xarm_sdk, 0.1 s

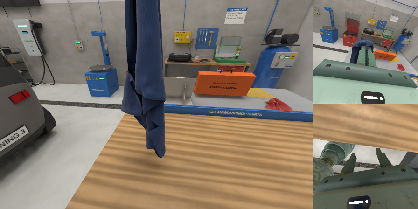R 354 -404 1071, -2 0 -100, 34 -94 -1, 59. L 564 87 1620, 100 -1 -8, -2 -100 0, 5. Base. Head 6 29. Camera 159 9 1395, 87 9 -48, 10 -100 0
right.set_servo_cartesian([354.0, -404.1, 1070.6, -179.6, 1.2, 20.0])
right.set_gripper_position(459)
left.set_servo_cartesian([564.3, 86.6, 1619.9, -178.1, -85.4, -2.7])
left.set_gripper_position(35)
base.move(0.0, 0.0, 0.0)
head.move(5.7, 28.6)

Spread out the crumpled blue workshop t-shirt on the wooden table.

right.set_servo_cartesian([354.0, -403.2, 1087.4, -179.6, 1.2, 20.0])
left.set_servo_cartesian([564.6, 86.5, 1619.5, -178.3, -85.4, -2.6])
left.set_gripper_position(18)
base.move(-0.2, 0.3, 0.0)
